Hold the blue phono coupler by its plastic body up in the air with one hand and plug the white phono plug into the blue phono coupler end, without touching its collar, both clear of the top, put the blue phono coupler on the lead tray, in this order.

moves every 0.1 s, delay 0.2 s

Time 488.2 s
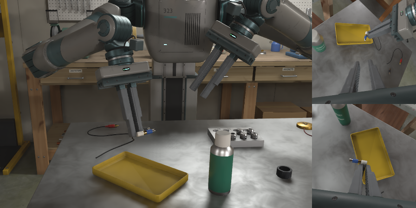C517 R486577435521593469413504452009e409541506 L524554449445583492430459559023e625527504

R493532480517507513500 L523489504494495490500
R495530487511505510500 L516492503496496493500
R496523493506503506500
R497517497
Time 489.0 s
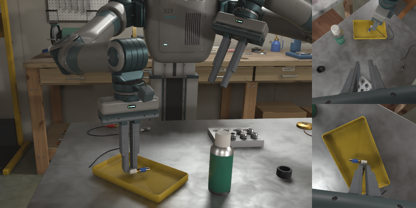C517 R482594422500600500407500464009e435535492 L537549450463590477419481555023e631518505

R501502501
hold
hold
hold
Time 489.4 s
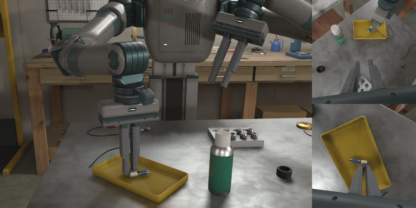C517 R483595422500600500407500464009e435536493 L537549450463590477419481555023e631517505

hold
hold
R499499502
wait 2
L499499501
hold
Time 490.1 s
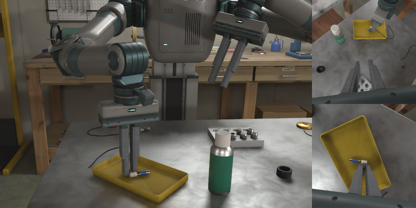C517 R482596422500600500407500464009e435536493 L537549450463590477419481555023e631518505

hold
hold
R500499501500500500510
R500499501500500500509
hold
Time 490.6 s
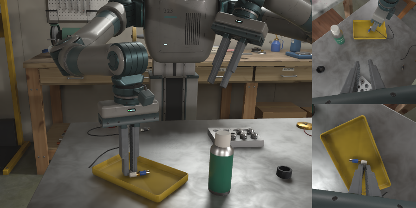C517 R482596422500600500407500464009e435536493 L536549450463590477419481555023e631517505

hold
R500498502
R500493502
R500486502499500500500
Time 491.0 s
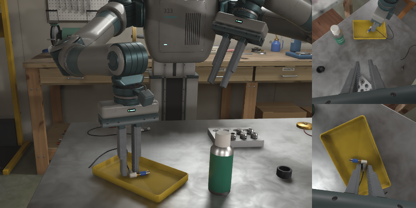C517 R482596422500600500407500464018e435536493 L536549450463590477419481555023e631517505

R500472503497500500500
R499460505495500499500
R499451507491500499500
R499448509486500498500
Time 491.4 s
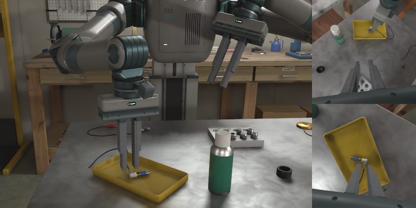C517 R482591423500600499407499464018e434535493 L536549450463590477419480555023e631517505

R498449514483500498500
R498451517482500497500
R498458519483500497500
R498465519486500498500
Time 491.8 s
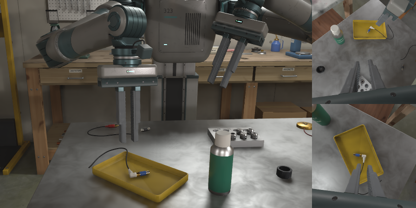C517 R482577425501599486407496464018e425531495 L536549450463590477419480555023e631518505

R499476516490500499500
R500484512493500499500
R500491507
hold
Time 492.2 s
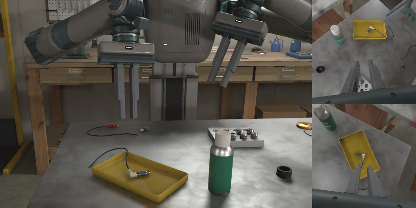C517 R481564431503595468407491465018e415529499 L536549450463590477419481555023e631518505

hold
hold
hold
hold
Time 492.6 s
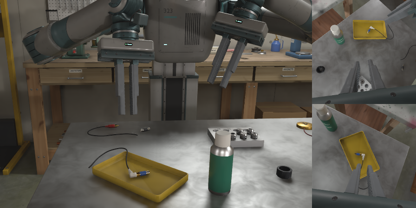C517 R481563432504594466407491466018e413529500 L536549450463590477419481555023e631518505

hold
hold
hold
hold
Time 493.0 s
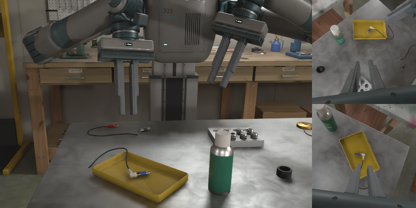C517 R481563432504594466407491466018e413529500 L536549450463590477419481555023e631518505

hold
hold
hold
hold
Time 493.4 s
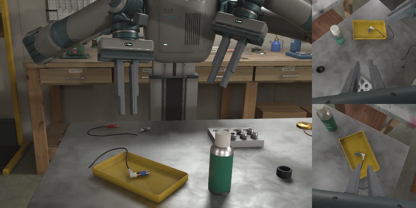C517 R481563432504594466407491466018e413529500 L536549450463590477419481555023e631518505

done
